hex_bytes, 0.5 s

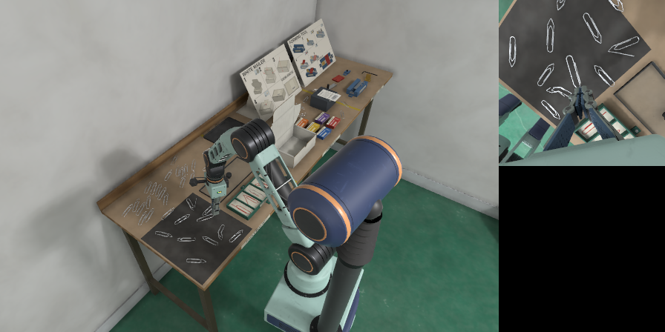R -162 1121 891, -8 100 -5, -39 1 92, 0. Base. Camera 1186, -1 70 72, 100 2 0

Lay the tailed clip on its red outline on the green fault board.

73783F7E28587FB36CFFF800800800
